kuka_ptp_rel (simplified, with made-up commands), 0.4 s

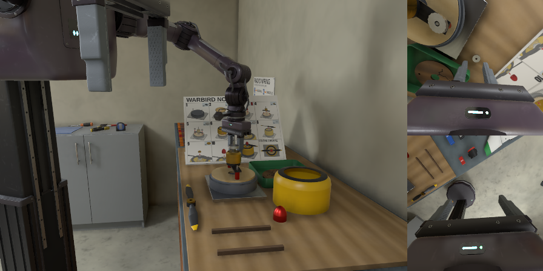R joints -22 134 26 119 -65 32 145, 420 -291 370, 0 0 -100, 0 -100 0, 110. L joints 82 73 -113 96 -59 -6 -16, 401 416 90, 0 0 -100, -79 62 0, 35. Torso joints 903. Base. Camera 592 -578 374, -29 93 -21, 95 30 -1

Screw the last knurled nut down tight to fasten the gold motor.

R: PTP_REL {A1 0.05, A2 -0.04, A3 -0.02, A4 0.05, A5 -0.02, A6 -0.02, A7 0.00}
L: PTP_REL {A1 -5.06, A2 -2.36, A3 0.17, A4 -4.24, A5 4.96, A6 -0.18, A7 9.70}
